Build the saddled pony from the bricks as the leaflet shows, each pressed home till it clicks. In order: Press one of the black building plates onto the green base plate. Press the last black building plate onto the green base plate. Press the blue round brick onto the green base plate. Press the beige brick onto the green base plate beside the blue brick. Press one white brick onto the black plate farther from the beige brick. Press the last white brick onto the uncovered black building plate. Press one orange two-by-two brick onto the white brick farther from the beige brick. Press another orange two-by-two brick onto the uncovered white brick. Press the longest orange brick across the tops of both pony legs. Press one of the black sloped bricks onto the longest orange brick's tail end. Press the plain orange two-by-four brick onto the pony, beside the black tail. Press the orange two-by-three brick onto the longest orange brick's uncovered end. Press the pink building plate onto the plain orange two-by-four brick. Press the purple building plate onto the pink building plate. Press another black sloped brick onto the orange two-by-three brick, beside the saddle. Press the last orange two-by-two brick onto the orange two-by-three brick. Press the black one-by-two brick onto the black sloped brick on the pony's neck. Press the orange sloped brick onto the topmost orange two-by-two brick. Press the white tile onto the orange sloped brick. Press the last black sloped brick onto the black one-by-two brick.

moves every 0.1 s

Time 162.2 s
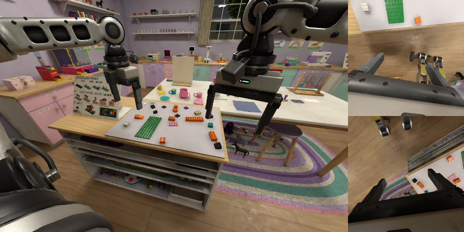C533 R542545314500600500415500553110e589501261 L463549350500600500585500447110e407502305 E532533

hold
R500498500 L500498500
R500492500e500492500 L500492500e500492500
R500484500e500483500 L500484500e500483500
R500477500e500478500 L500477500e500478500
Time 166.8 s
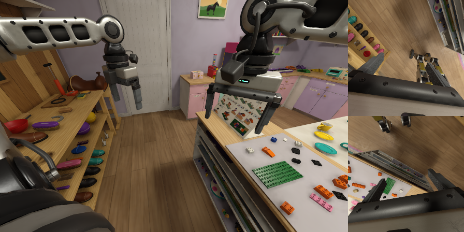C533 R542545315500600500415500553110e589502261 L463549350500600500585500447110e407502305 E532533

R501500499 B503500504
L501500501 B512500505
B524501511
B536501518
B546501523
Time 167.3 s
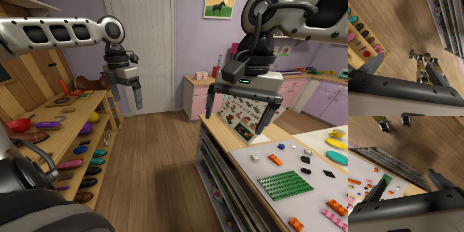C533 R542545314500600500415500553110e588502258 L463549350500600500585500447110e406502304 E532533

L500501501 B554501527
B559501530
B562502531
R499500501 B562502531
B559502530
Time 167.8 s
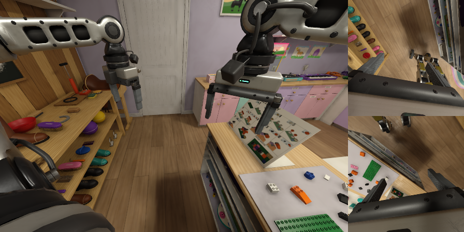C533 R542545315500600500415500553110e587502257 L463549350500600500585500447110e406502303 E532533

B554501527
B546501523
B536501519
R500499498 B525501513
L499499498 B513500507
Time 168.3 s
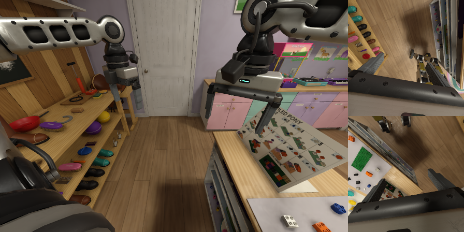C533 R542545314500600500415500553110e589501260 L463549350500600500585500447110e406502304 E532533

hold
hold
hold
R500501501
hold
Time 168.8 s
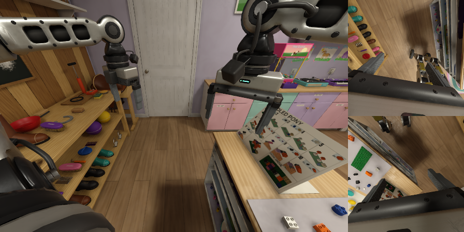C533 R542545314500600500415500553110e589501261 L463549350500600500585500447110e407502305 E532533

hold
hold
E494500
E476501
E449502
E418503
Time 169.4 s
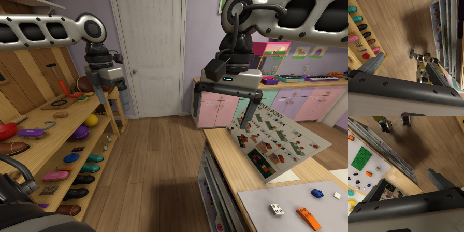C533 R531545319500600500409500542110e585501272 L447549343500600500591500458110e398502291 E524533

E390503
E367504
E351504
E343505
E343505
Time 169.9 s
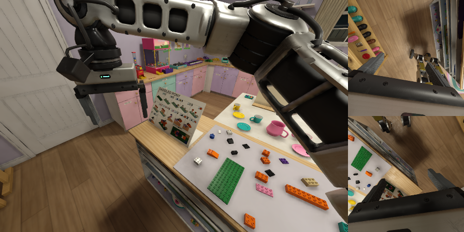C535 R463544313500600500405500467110e535501316 L386548273500600500594500533110e386501201 E481535

E352505
E369504
E393503
E422502
E454501
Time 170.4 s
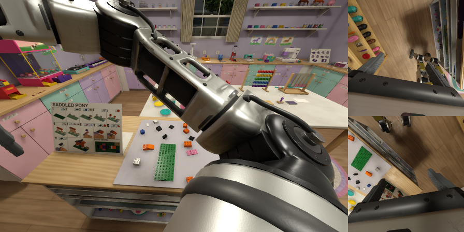C536 R424544273500600500443500418110e479501317 L385548195500600500557500582110e427501137 E445536

hold
hold
hold
hold
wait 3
B509500498
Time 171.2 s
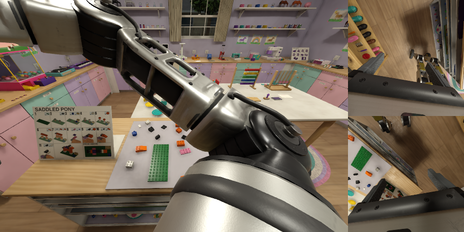C536 R422544269500600500447500415110e475501316 L387548190500600500553500585110e431501133 E442536

B525500495
B539500492
B547500491
B546499491
B536499493
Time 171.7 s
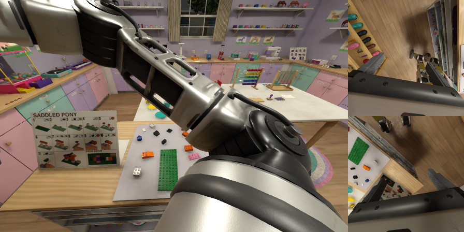C536 R422544269500600500447500415110e476501316 L387548190500600500553500585110e432501133 E442536

B519500496
hold
hold
hold
hold
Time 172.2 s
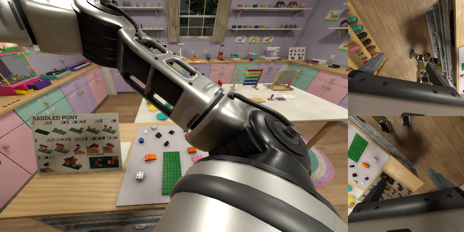C536 R422544269500600500447500415110e475501316 L387548190500600500553500585110e431501134 E442536

hold
hold
hold
R506506506500505500460
R514514514500511500460
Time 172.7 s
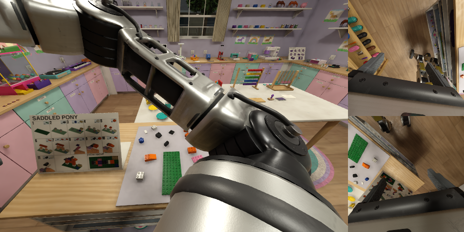C536 R423545270500600500444500417095e476501318 L387548190500600500553500585110e431501134 E442536

R526524526500519500460
R537531535500527500460
R543534541500532500460
R545535543500533500489e547510541
R546535543500534499500e551511537
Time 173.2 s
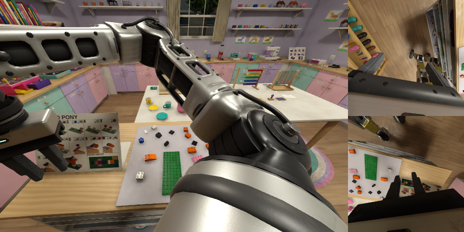C536 R443562289499600500411500455029e495506339 L387548190500600500553500585110e431501133 E442536

R547534543500534499500e554516533
R547535543500534500500e558520528
R546535543500535500500e561522522
R545534543500535499500e563525516
R545535544500534499500e566528509
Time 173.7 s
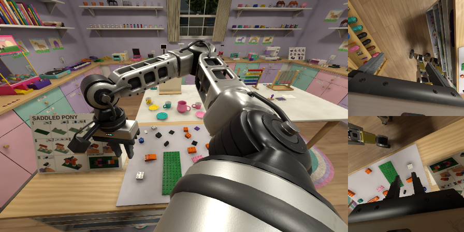C536 R466580311499600500401500513029e528518353 L387548190500600500553500585110e431501133 E442536

R546535544500534500500e568530500
R546535543500534500500e568529492
R546535544501534499500
R546535544501534499500
R546534545500534500500
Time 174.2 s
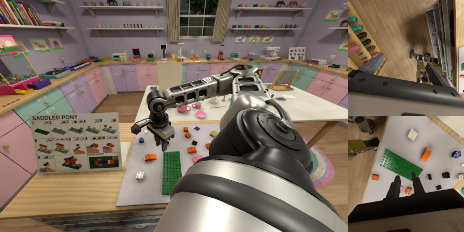C536 R494601337500600500435500576029e565533347 L387548190500600500553500585110e431501133 E442536

R546534545500534500500
R546535544501534499500
R545535544501534499500
R545535544500534500500
R545535543500534500500
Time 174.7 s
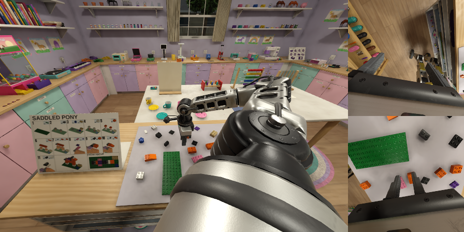C536 R518619359500600499489501599029e581537336 L387548190500600500553500585110e431501134 E442536

R544535542501532500500
R540533539501529500500e492494508
R529525529501522499500e487493512
R517516518501514499500e489496509
R507507508e495499504
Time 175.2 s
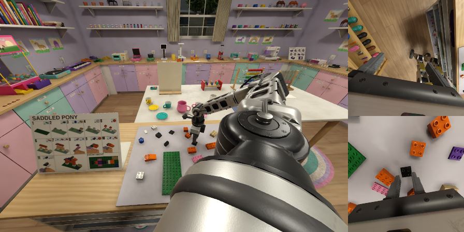C536 R539636379500600500542500591029e577535339 L387548190500600500553500585110e431501133 E442536

R502502502500501500500
hold
hold
hold
hold
R497506498500502501500
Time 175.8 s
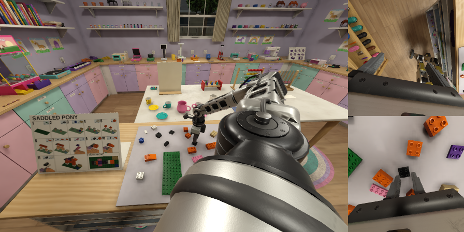C536 R539637380500600500543500590029e577535340 L387548190500600500553500585110e431501133 E442536

R496512497500503501500
R497513498500503500500
R499512499
R499508499
hold
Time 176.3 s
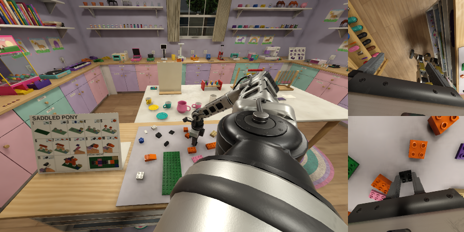C536 R538643379500600500547500588029e573536343 L387548190500600500553500585110e431501134 E442536

R500502500
R500502500500500500471
hold
hold
hold
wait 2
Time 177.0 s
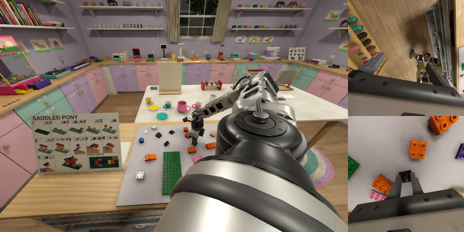C536 R538643379500600500547500588024e573536343 L387548190500600500553500585110e431501134 E442536

R500502500
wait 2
R500498500
R500492500
R500483500
R500477499
R494479495500497500500
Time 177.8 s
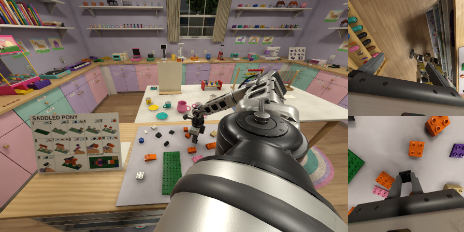C536 R538636379500600500547500588024e577535340 L387548190500600500553500585110e431501134 E442536

R486485489500494500500
R474492480500489500500
R463497471500484500500
R456500465499482500500
R453503462499481500500
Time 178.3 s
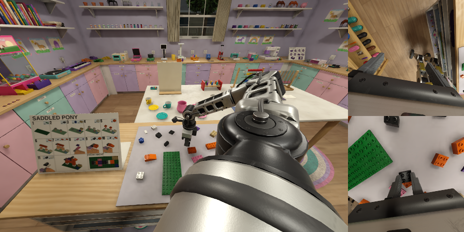C536 R522632366500600500525500597024e575535341 L387548190500600500553500585110e431501134 E442536

R454508463500481500500
R459511467500482500500
R471511476500487500500
R482508486500493501500
R492504493499497501500
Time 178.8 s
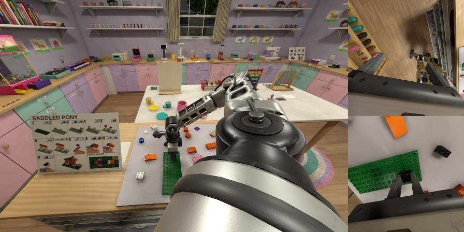C536 R503637351500600500497500600024e561538349 L387548190500600500553500585110e431501134 E442536

R498501498
hold
hold
hold
R499505500
R497510500
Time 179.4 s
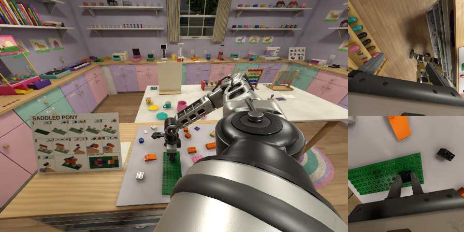C536 R502638350500600500496500600024e559539350 L387548190500600500553500585110e431501134 E442536

R498509500
R501505500
R501502501
R500501501
R499501500
hold
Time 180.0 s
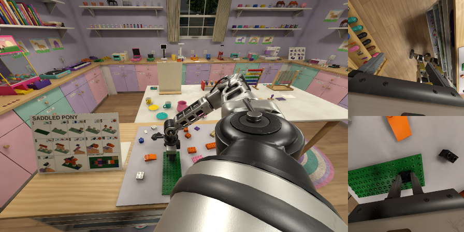C536 R502640350500600500496500600024e557540350 L387548190500600500553500585110e431501134 E442536

R499500499
R500501499
R500506500
R500511500
R500510500
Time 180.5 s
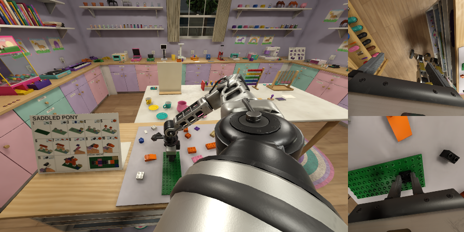C536 R501641351500600500496500600024e557540351 L387548190500600500553500585110e431501134 E442536

R500509500500500500500
hold
hold
R501504500
R500500500500500500512
hold
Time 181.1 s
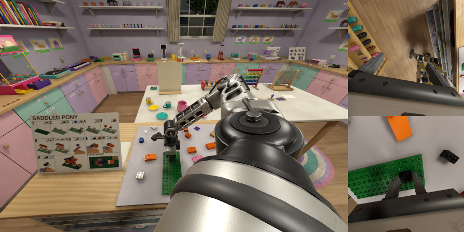C536 R501641350500600500496500600036e557540350 L387548190500600500553500585110e431501133 E442536

R501500500
hold
R500498500
R500490500
R500482503500501500500
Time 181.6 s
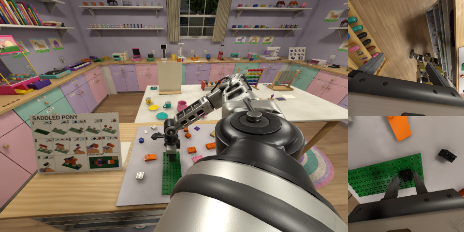C536 R502638350500600500497500600036e558539350 L387548190500600500553500585110e431501133 E442536

R500481513500505500500
R500485527500509500493
R499492544500515500500
R500498557500521500500
R500501564500523500500
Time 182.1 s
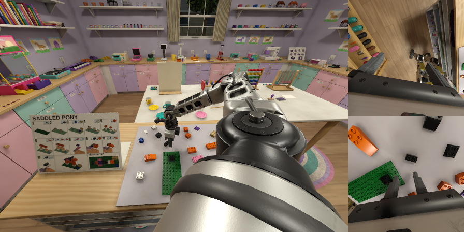C536 R502633373500600500524501597036e559538350 L387548190500600500553500585110e431501134 E442536

R500501565500523500500
R500503563501522500500e468506509
R500505558501520499500
R500506544501515500500
R500507526501510500500
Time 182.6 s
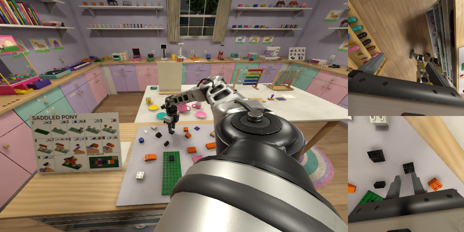C536 R502635402499600499557501582029e542542353 L387548190500600500553500585110e432501133 E442536

R500505513
hold
hold
hold
hold
hold
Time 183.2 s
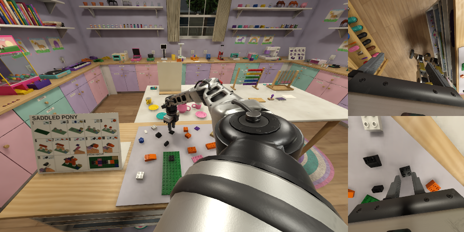C536 R502636404500600500558500581029e539544354 L387548190500600500553500585110e431501134 E442536

R500507501500498500500
R499514501500496500500
R498516500500496500500
R499513500
R500508500500499500500
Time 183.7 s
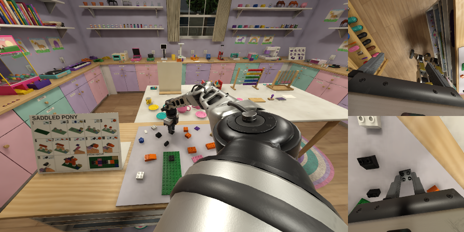C536 R501642404500600500554500584029e535548353 L387548190500600500553500585110e431501134 E442536

R500504500
hold
R500501500
R500501500500500500471
hold
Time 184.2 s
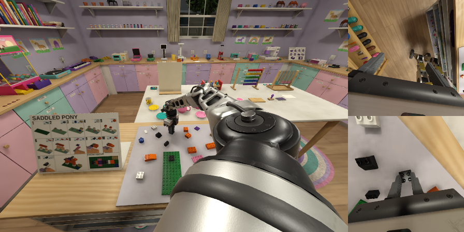C536 R501643404500600500554500584024e535549353 L387548190500600500553500585110e431501134 E442536

hold
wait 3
R500497500
R500492497
R501483488500497500500
R501477476500494500500
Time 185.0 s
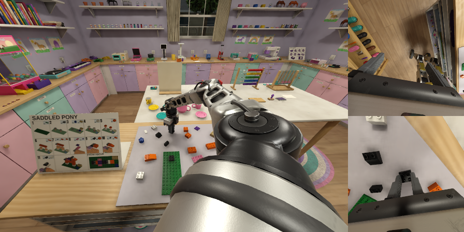C536 R502637400500600500551500586024e539545353 L387548190500600500553500585110e431501133 E442536

R501479461500491500500
R501485449499489500500
R501492441499487500500
R501498438499486500500
R501500436499486500500
